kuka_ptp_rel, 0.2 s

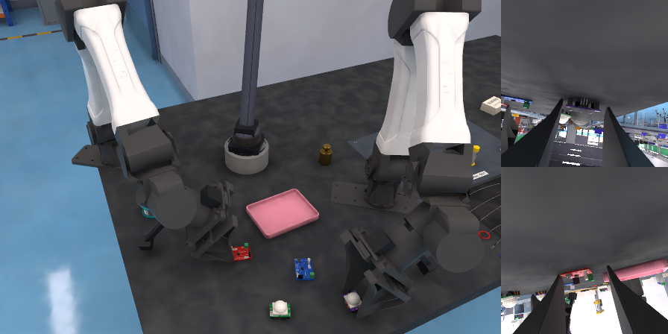R joints 44 17 118 22 46 -56, 271 29 14, -28 70 -66, -94 -34 3, 48. L joints -11 -8 145 22 46 -62, 329 259 14, 39 -63 -67, 86 51 2, 46. Camera 742 186 590, -76 -18 -62, -23 97 0

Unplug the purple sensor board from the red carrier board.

R: PTP_REL {A1 -0.02, A2 0.00, A3 0.00, A4 -0.03, A5 -0.05, A6 0.00}
R: GRIP(47.9)
L: GRIP(47.8)
